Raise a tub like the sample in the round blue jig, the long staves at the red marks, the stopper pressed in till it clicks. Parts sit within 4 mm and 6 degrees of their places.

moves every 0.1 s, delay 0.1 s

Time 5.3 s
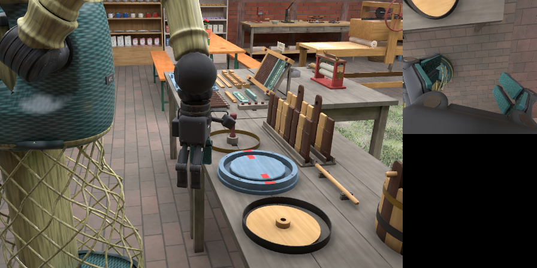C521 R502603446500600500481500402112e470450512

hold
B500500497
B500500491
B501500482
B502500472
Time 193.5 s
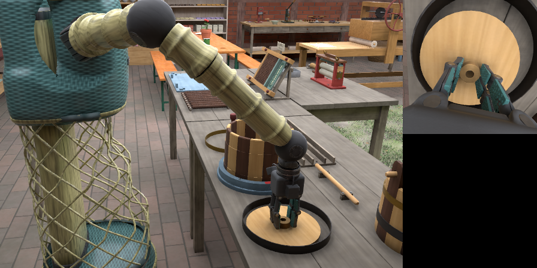C521 R565661491500600500598500518038e474524487

R499500500500500500490
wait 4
R500498501
R500496501
R500490501
R500481501
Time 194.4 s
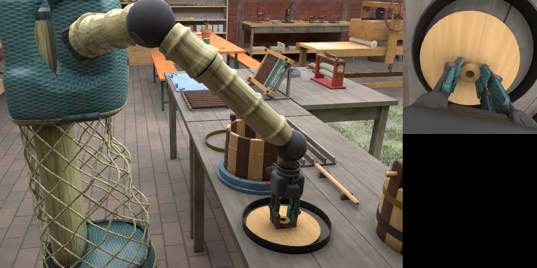C521 R565661491500600500598500518038e474524487

R500471502
R500462504e484486493
R500453508
R499447513
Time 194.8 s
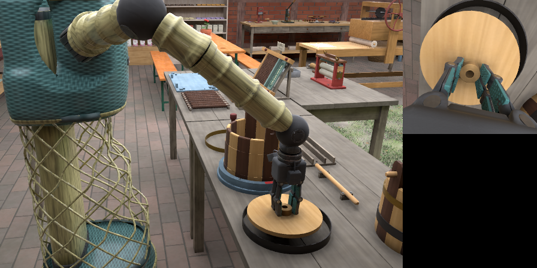C521 R565648491501600500598499518038e469519485

R500442519
R499440524e484476499
R499438527e485479499
R499440529e487480501
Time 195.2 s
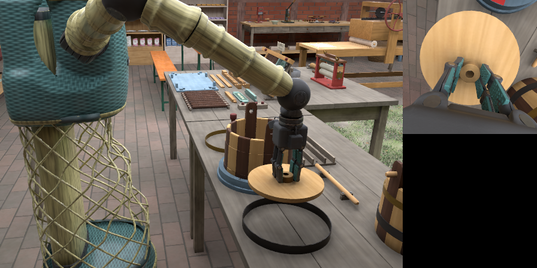C521 R565624498501600500598499518038e461507485

R499442531e490480503
R498446534e492480505
R497453541e496481507
R495463547e500482510
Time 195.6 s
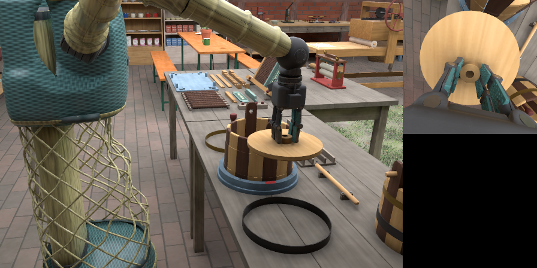C521 R564600511501600500598499518038e456495487

R495475553e505484512
R494487556e509486514
R492495558e513486516
R491499558e515487518
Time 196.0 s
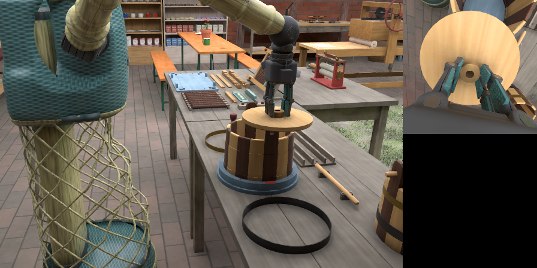C521 R562590535500600499598500518038e459485494

R492501556e518486522
R492504555501500500500e519486524
R492503553e519487525
R493502551e518489524
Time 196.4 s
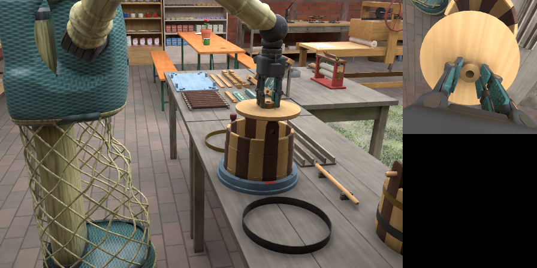C521 R559592560500600499598500518038e467479504

R494502542e516492521
R495504531e513495516
R497506518
R499507509
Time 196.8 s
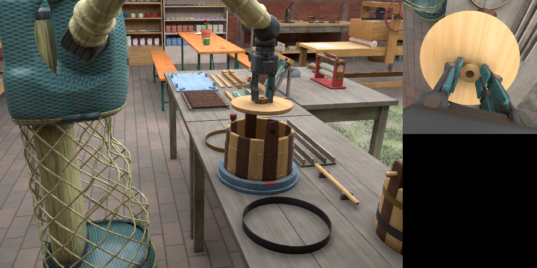C521 R557593576500600499598500518038e474474513

R499504504
R499501502
hold
hold
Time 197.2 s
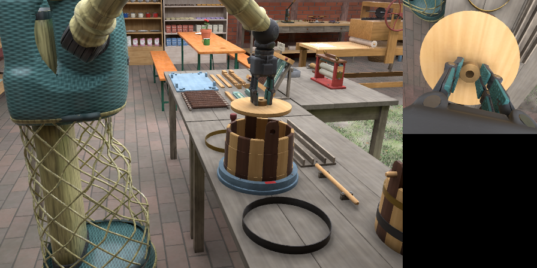C521 R557595578500600500598500518038e476475514

hold
R500499501
hold
hold
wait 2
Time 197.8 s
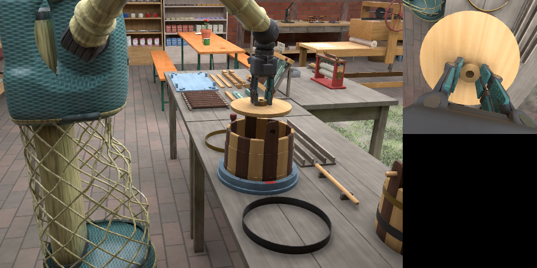C521 R557595578500600500598500518038e476475515

hold
R500497502
hold
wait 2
R500500499
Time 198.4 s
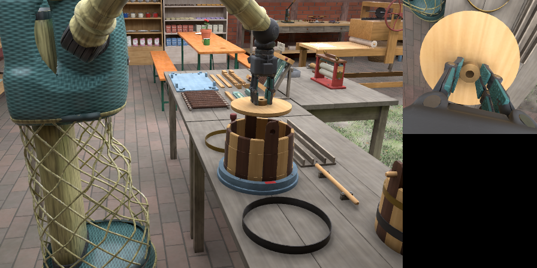C521 R557595578500600500598500518038e476474515

R500502499
R500506499
R501509499
R501512499
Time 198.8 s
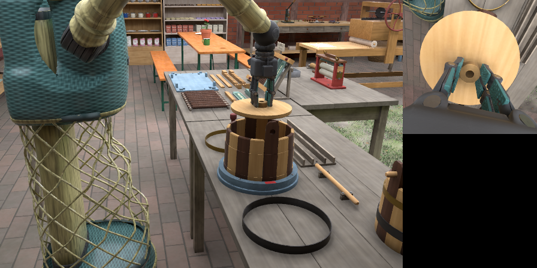C521 R557597577500600500598500518038e476475515

R500514500
R499517501
R499520501e509509501
R499522500e510511501
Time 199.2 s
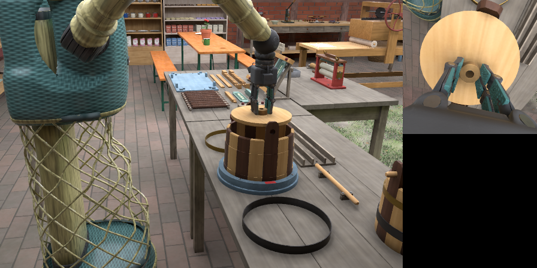C521 R557605577500600500598500518038e480477516

R500523500e510510503
R500522500e510509504
R500521501e510509504
R499523501e511509505
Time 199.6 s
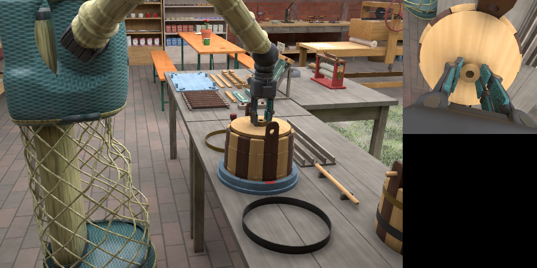C521 R558615577500600500598500518038e484482517

R499526500e513511505
R499531500e515514506
R500535501e517516508
R500537501e518518509
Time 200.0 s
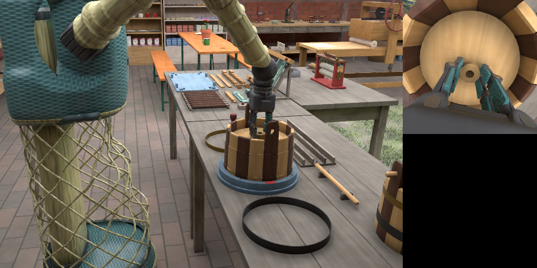C521 R558629577500600500598500518038e490487519

R499537500e518519509
R499534500e516518509
R500529501e514516508
R499522501e511513507
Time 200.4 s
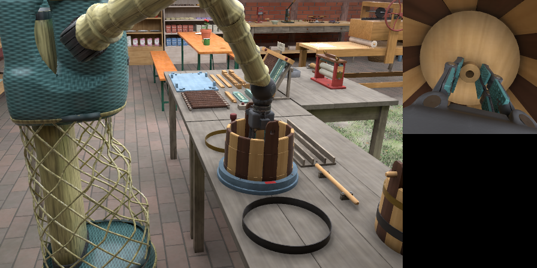C521 R558645577500600500598500519038e498495523

R499515500e507509505
R500508500e504506502
R499503500
R499500500
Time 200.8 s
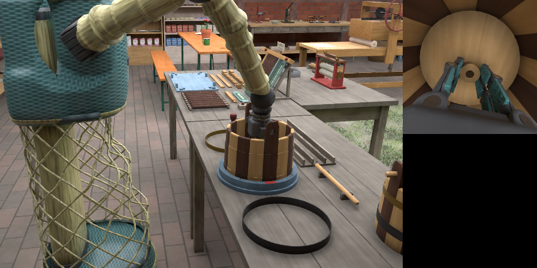C521 R558651577500600500598500519038e502500525

hold
R500500501
hold
hold
R500501501500500500522
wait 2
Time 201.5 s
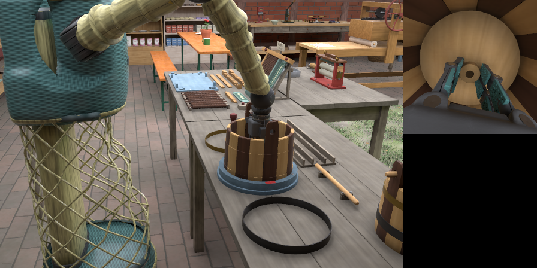C521 R558651577500600500598500519041e502500526

R500500500
hold
hold
hold
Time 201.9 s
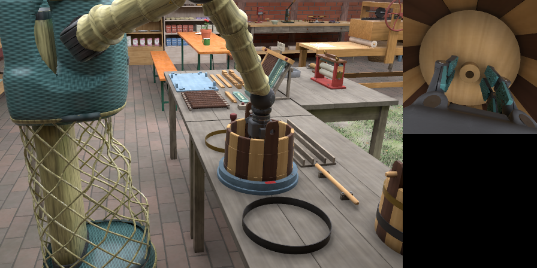C521 R558652577500600500598500519060e502500526

hold
R499498500
R499496500
R500490501
R500484501
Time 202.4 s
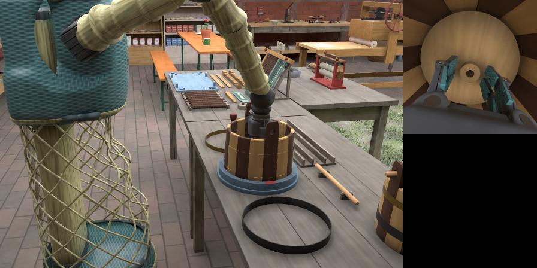C521 R557650577500600500598500519060e502500525

R500476501
R500468500e485484491
R499462500e482482489
R499458501e480481489
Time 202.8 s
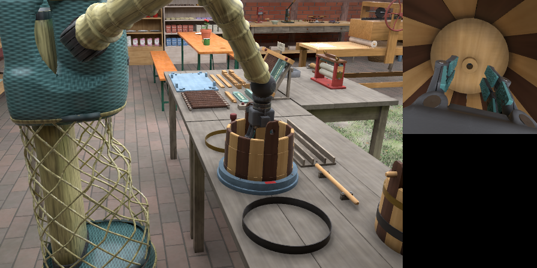C521 R558639577501600500598499519060e497494523

R500457501e480480490
R502459501500499500500e482483491
R511466498500495500500e488492492
R522475494499491501500e496501494
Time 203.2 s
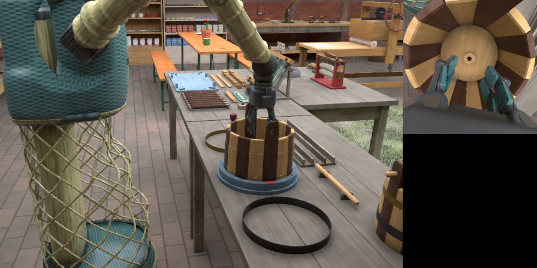C521 R558620577501600500598499520060e488485518

R533485490499487501500
R540490487500483500466
R544493483500480500500
R546494478500479500500
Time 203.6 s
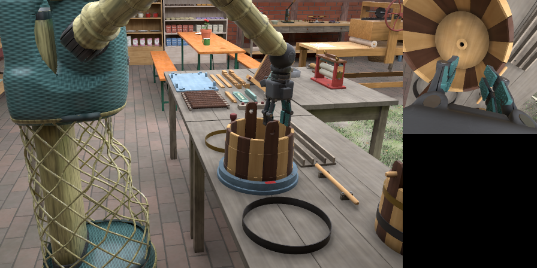C521 R573614571500600500591500541048e489488516

R543498473500479499500e511525495
R538504469500479499500e509527493
R528514464500481499500e506526491
R517524462500484499500e503526488
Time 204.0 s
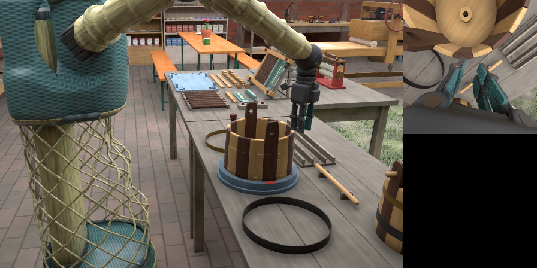C521 R591614559500600500574500568026e494499515

R505532461500488499500e499525485
R496537461500491499500e496524483
R491539461499493499500e493523482
R488539460499495499500
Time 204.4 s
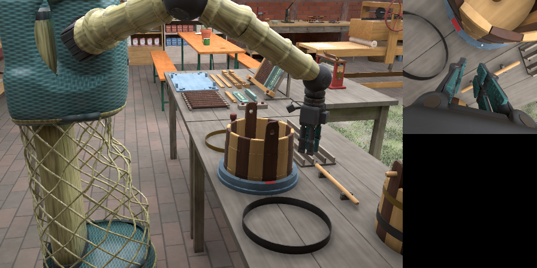C521 R592629541500600500561500579026e494510509

R487537462500497500500
R488533465500498500500
R490529472500498499500
R492525479
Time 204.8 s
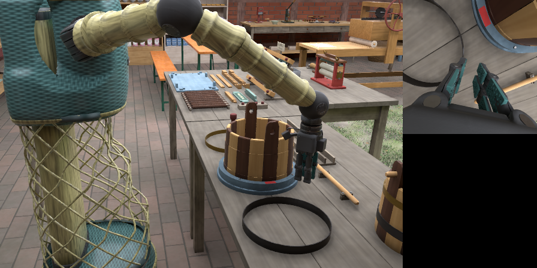C521 R587645525500600500557500582026e490519502

R494519488
R497514495499500500500
R499508500
R500503501
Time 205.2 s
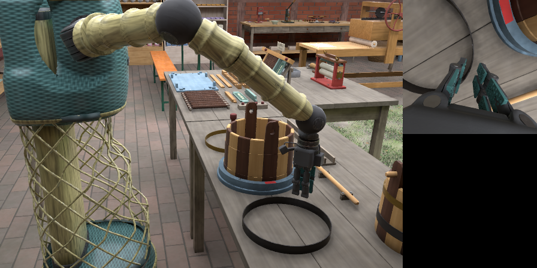C521 R585653520500600500556500583026e489524500

R500500501e499503498
hold
hold
hold
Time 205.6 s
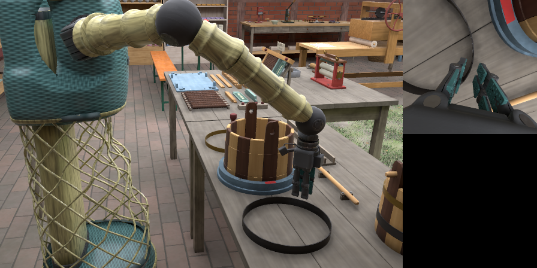C521 R585653520500600500556500583026e490525500

hold
hold
R501509501
R502519502
R501523501
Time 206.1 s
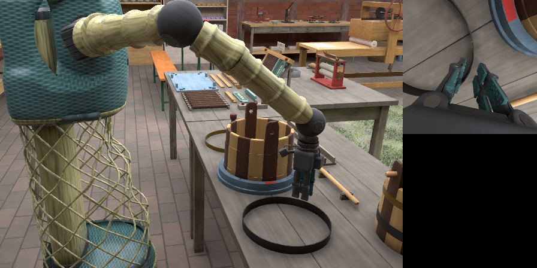C521 R585656520500600500556500583026e490526500

R500521501
R499514500
R500508501
hold
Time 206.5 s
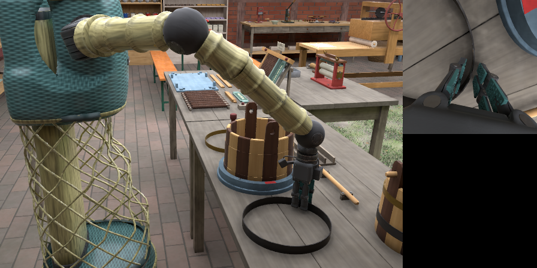C521 R586664520500600500556500583026e494530502

R500500501
R499499500500500500474
hold
hold
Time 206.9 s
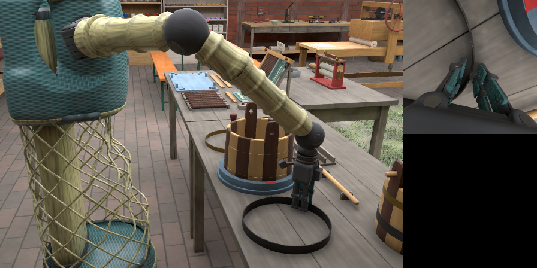C521 R586665520500600500556500583020e494531503

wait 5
R500498501
R500496501
R500489501
R500482501
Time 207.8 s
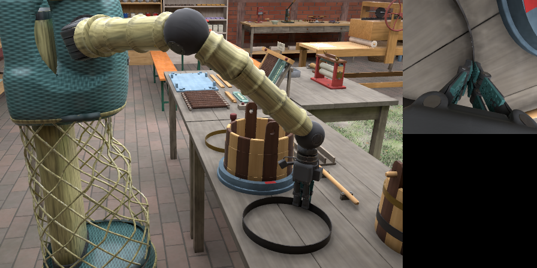C521 R586665520500600500556500583003e494531503

R500472501e491487494
R500462502e490483494
R502452505
R504446509499499502500
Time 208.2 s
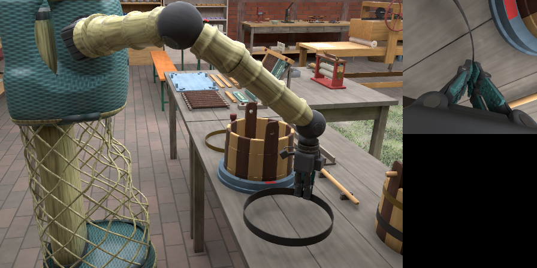C521 R586654521501600501556498583004e489526499

R506441513499498502500
R507439516e495473504
R507438517498499501500e497474506
R507439517498499502500e498475508
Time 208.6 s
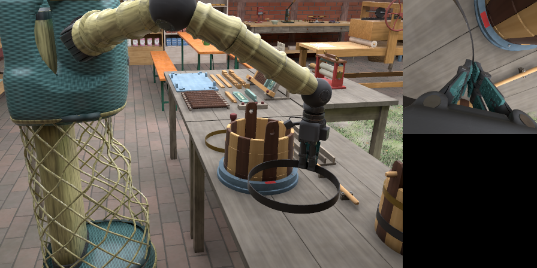C521 R589630525501600501555499583004e485514499

R506441519498500502500
R506445522499502501500
R503451529499507501500
R501459537498512502500
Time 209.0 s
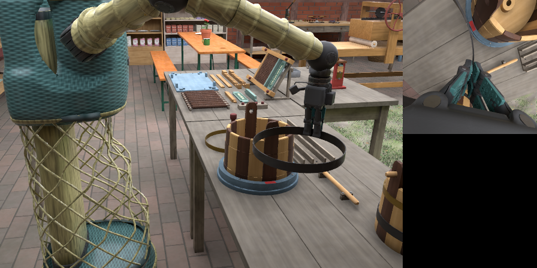C521 R592605533500600501556499583004e484503502

R498472546498517502500e510477524
R496483552498521502500e512480526
R494493555498524501500e514479530
R493496555498525501500e515479533
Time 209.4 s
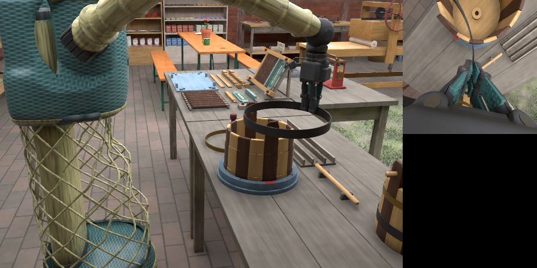C521 R591593552499600501576501565004e487493511

R492499552498524502500e515482533
R493500546498522502500
R494503537499518502500
R495504528499513502500
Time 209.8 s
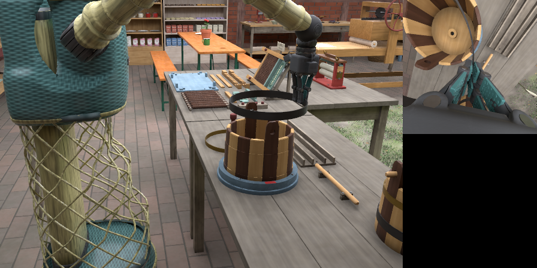C521 R589592574499600500595501532004e492485524

R496506517499507502500
R498506508500503501500
R499504503500501501500
R499501501
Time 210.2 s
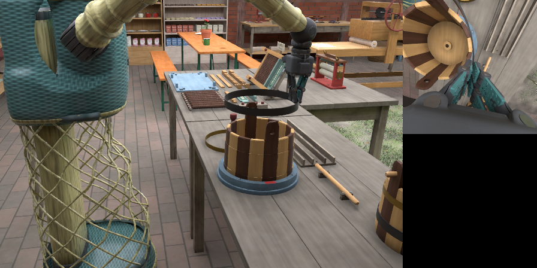C521 R588596583498600499598502519004e495483530

hold
R499498501499500503500
hold
hold
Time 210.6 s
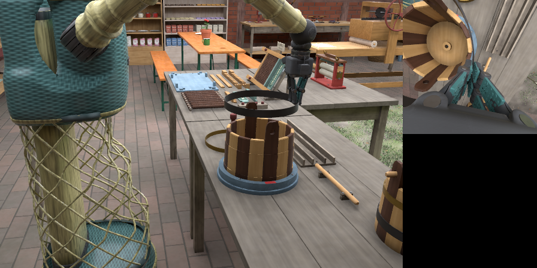C521 R588596583498600499598503519004e496483531

hold
hold
R501503501
R503508501500500502500
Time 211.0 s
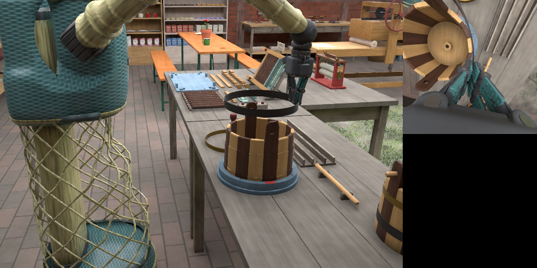C521 R588596583497600499598503519004e496483531

R502511501
R500512501
R499514500e505509499
R499515501
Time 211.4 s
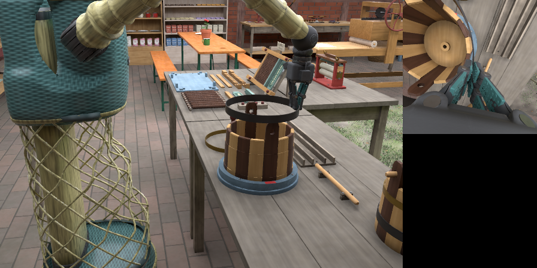C521 R589602583497600499598503519004e498486532

R499518501
R499521500
R499521500
R499519501
